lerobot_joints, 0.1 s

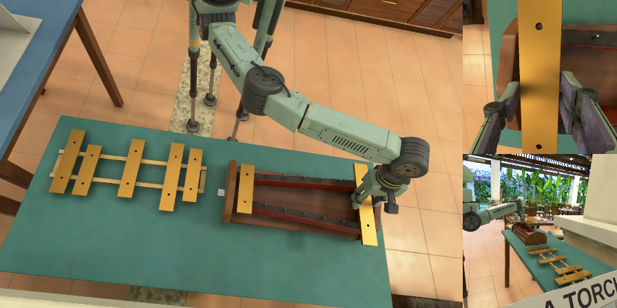R joints -37 104 -93 51 -81 83 71, 548 652 896, 7 23 -97, 30 -93 -20, 44. Torso joints 584. Base. Camera 906 266 1592, -41 -5 -91, -39 91 13
{"j1.pos": -37.1, "j2.pos": 104.0, "j3.pos": -93.3, "j4.pos": 50.8, "j5.pos": -81.0, "j6.pos": 82.8, "j7.pos": 71.5, "grip.pos": 37, "t1.pos": 584.5, "forward.pos": 0.0, "left.pos": 0.0, "turn_left.pos": 0.0}

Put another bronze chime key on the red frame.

{"j1.pos": -36.8, "j2.pos": 104.0, "j3.pos": -93.3, "j4.pos": 51.6, "j5.pos": -81.0, "j6.pos": 82.6, "j7.pos": 72.0, "grip.pos": 27, "t1.pos": 584.8, "forward.pos": 0.0, "left.pos": 0.0, "turn_left.pos": 0.0}
